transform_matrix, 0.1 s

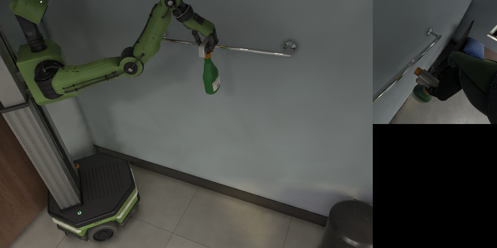R 662 -335 1131, 6 25 -97, 81 -58 -10, 19, tips 16 33 123, 22 68 125, 5 66 124, -12 63 121. Camera 299 -1367 1684, 18 74 -65, 94 -32 -11
matrix: 0.584 0.809 0.060 0.662 0.776 -0.579 0.249 -0.335 0.236 -0.099 -0.967 1.131; gripper: 0.019; thumb: 0.016 0.033 0.123; index: 0.022 0.068 0.125; middle: 0.005 0.066 0.124; ring: -0.012 0.063 0.121

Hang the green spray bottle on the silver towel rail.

matrix: 0.574 0.817 0.059 0.668 0.781 -0.568 0.260 -0.329 0.246 -0.103 -0.964 1.138; gripper: 0.004; thumb: 0.019 0.068 0.106; index: 0.020 0.047 0.118; middle: 0.005 0.050 0.117; ring: -0.012 0.059 0.120
